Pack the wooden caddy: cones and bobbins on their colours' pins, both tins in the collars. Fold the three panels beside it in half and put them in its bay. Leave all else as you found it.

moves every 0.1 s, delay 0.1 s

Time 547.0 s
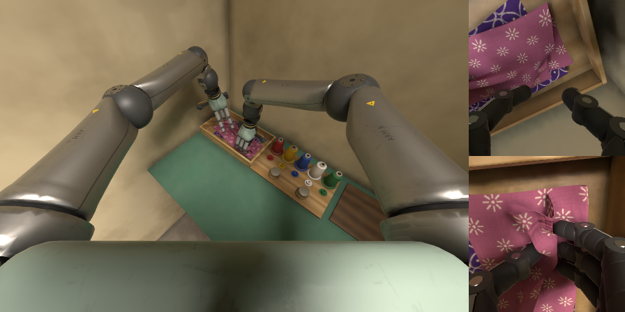C556 R517657369495600494433492426015t500485644i523516647m500518647r477516646e565554323 L486636406517595526471480594030t500524645i523397629m500477647r477397629e440560323 E500556

R502501501501499500500i500502500m500501500r500502500
R502501500502499499500t500490501i500505500m500504500r500505500
R502501501t500493501i500502500m500502500r500502500
R502501501501500499500t500490501i500505500m500505500r500505500
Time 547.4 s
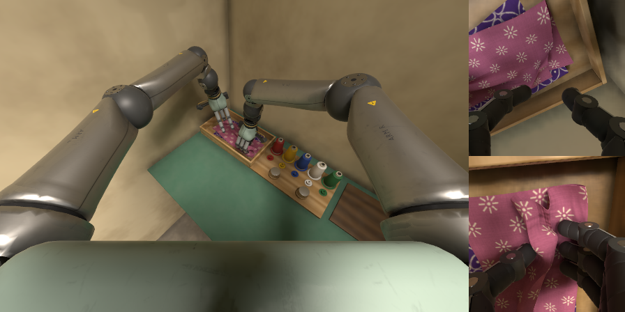C556 R517657369496600496434494425024t500479644i523520647m500520647r477520646e566554323 L486636406517595526471480594030t500524645i523397629m500477647r477397629e440560323 E500556

R502501501501500499500t500493501i500502500m500502500r500502500
Rt500490500i500505500m500505500r500505500
R501501500501500499500t500493500i500502500m500502500r500503500
R502501501t500491500i500505500m500505500r500505500
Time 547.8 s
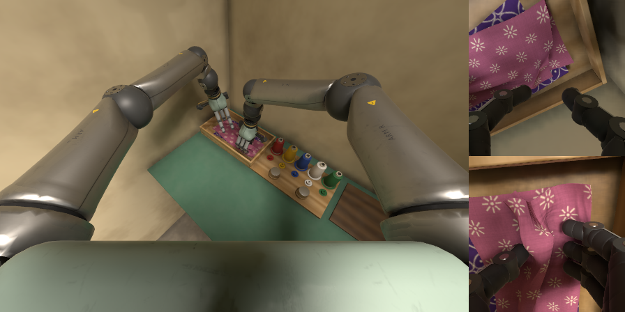C556 R518657370497600497434496425035t500472645i523524647m500524647r477524646e566554323 L486636406517595526471480594030t500524645i523397629m500477647r477397629e440560323 E500556

Ri500503500m500503500
R501501500t500493500i500505500m500505500r500507500
R501501500501500500500
R501501500r500505501
